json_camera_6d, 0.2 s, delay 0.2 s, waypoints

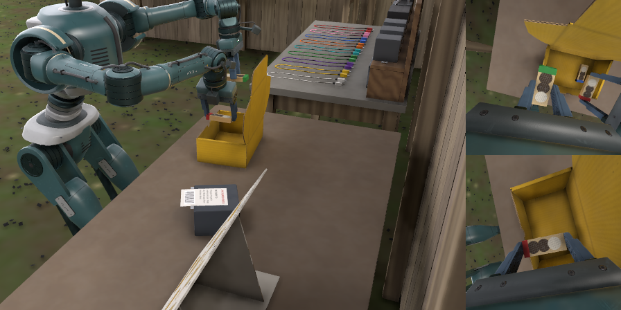R -38 -126 1546, 9 67 73, 95 17 -28, 79. L 7 -267 1633, 13 90 42, -28 44 -85, 32. Base. Camera 747, 1 -88 -47
{"right": {"position": [-0.038, -0.126, 1.546], "rotation": [0.312, -0.719, 0.621, 0.946, 0.173, -0.275], "gripper": 0.079}, "left": {"position": [0.007, -0.267, 1.633], "rotation": [0.950, 0.008, -0.311, -0.282, 0.441, -0.852], "gripper": 0.032}, "base": [0.000, 0.000, 0.000]}

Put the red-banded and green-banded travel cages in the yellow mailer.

{"right": {"position": [-0.003, -0.117, 1.580], "rotation": [0.251, -0.720, 0.647, 0.964, 0.127, -0.232], "gripper": 0.075}, "left": {"position": [0.008, -0.267, 1.633], "rotation": [0.950, 0.008, -0.311, -0.282, 0.441, -0.852], "gripper": 0.029}, "base": [0.000, -0.001, 0.000]}
